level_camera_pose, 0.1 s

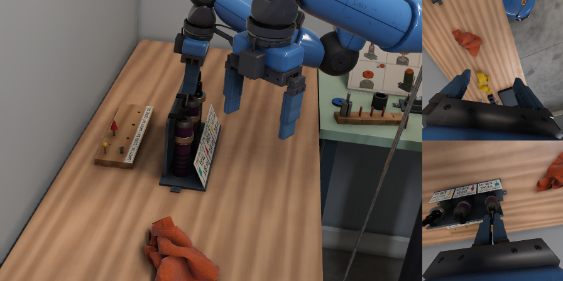R 5 642 1356, -8 100 0, -13 -1 -99, 10. L 110 464 893, 0 100 0, 75 0 -66, 94. Base. Camera 881, 4 50 87, 100 -8 0
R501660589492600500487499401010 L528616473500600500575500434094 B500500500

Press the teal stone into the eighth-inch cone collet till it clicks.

R500663589496600500487500401000
